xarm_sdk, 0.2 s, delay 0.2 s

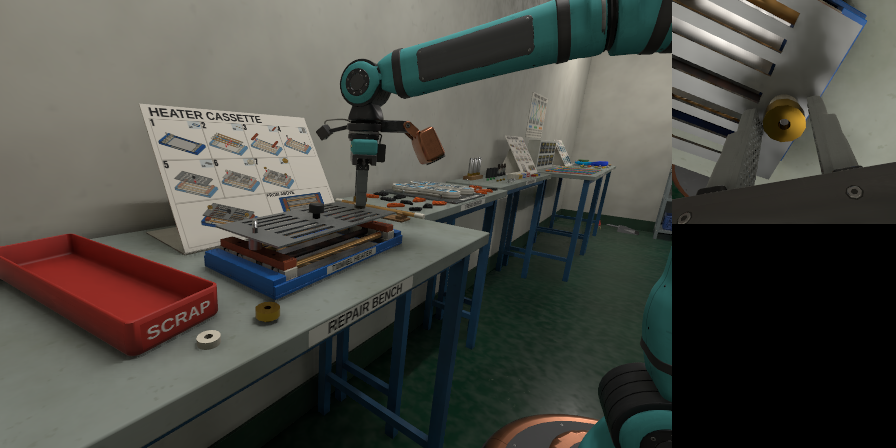R 490 341 93, 1 0 -100, 92 -40 1, 36. Camera -136 673 217, 89 -39 -25, -40 -92 3
arm.set_servo_cartesian([490.1, 341.3, 93.1, 179.6, -0.1, 66.2])
arm.set_gripper_position(277)

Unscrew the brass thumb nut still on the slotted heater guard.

arm.set_servo_cartesian([489.9, 341.5, 93.7, 179.7, 0.0, 75.3])
arm.set_gripper_position(0)
